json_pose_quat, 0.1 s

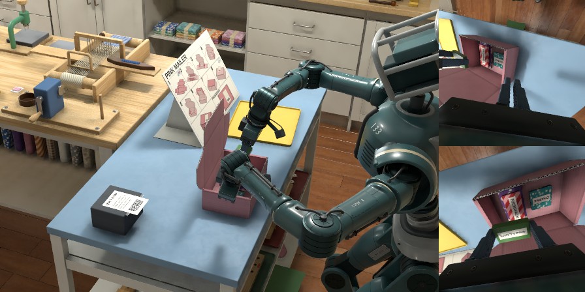R 502 -41 125, 27 -2 -96, 9 100 0, 71. L 486 198 145, 15 -51 -85, 11 86 -50, 8. Base. Camera 195 1510 1199, 20 -81 -56, -97 -26 3
{"right": {"position": [0.502, -0.041, 0.125], "rotation": [0.135, 0.043, 0.990, -0.004], "gripper": 0.071}, "left": {"position": [0.486, 0.198, 0.145], "rotation": [0.087, 0.034, 0.960, -0.262], "gripper": 0.008}, "base": [0.000, 0.000, 0.000]}

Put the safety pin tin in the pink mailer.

{"right": {"position": [0.504, 0.018, 0.124], "rotation": [0.135, 0.021, 0.991, -0.001], "gripper": 0.052}, "left": {"position": [0.487, 0.198, 0.145], "rotation": [0.087, 0.034, 0.960, -0.263], "gripper": 0.009}}
